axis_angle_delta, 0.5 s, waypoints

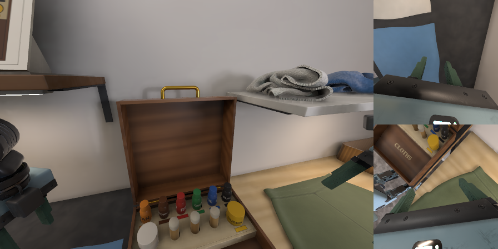R 353 -337 177, 21 40 -89, 88 -47 -1, 110. L 448 276 99, 1 4 -100, 97 -23 0, 45. Base. Head -9 20. Camera 241 -15 396, 93 -14 -35, -15 -99 0

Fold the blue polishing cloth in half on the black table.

right position: -0.3 0.1 0.1; rotation: -0.37 -0.93 -0.01 0.2
left position: -0.3 0.1 0.1; rotation: -0.33 -0.29 -0.90 0.4
base: -9.6 2.9 3.9
